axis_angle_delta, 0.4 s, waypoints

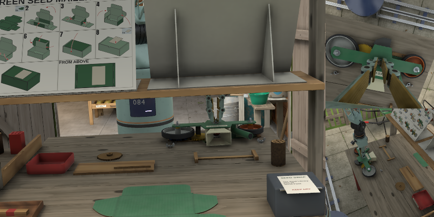R 569 315 941, 0 0 -100, -8 100 0, 15. Camera 2398 170 1363, -98 -3 -21, -2 100 -5

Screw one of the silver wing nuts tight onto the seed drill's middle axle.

position: 0.1 0.0 0.0; rotation: 0.00 0.00 -1.00 37.7; gripper: 0.1
